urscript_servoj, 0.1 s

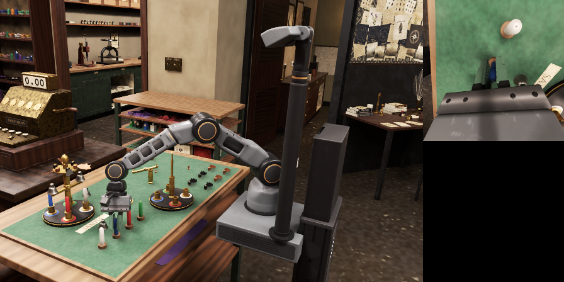R joints -42 50 72 23 57 -92, 453 432 61, -17 29 -94, 86 51 0, 13. Torso joints 526. Base. Camera -301 1276 731, 41 -86 -30, -90 -44 4
servoj([-0.7253, 0.8703, 1.2527, 0.4077, 0.9875, -1.5984])
rq_move(220)
set_torso([0.526])
set_base([0.000, 0.000, 0.0000])

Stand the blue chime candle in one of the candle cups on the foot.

servoj([-0.7253, 0.8493, 1.2493, 0.4023, 1.0089, -1.5877])
rq_move(230)
